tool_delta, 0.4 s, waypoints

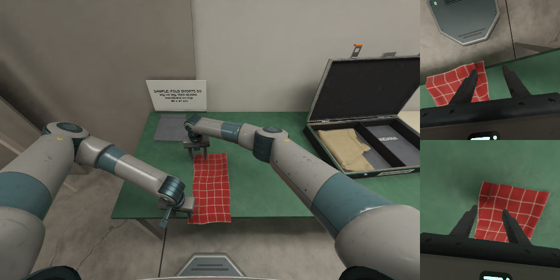R -62 745 517, 3 100 0, 100 -3 6, 62. L -121 745 214, 0 100 0, -99 0 11, 62. Base. Head 0 49. Camera 807, 0 75 66, 100 0 0

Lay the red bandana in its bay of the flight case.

R500501500 L488533500500500500500 B488476500
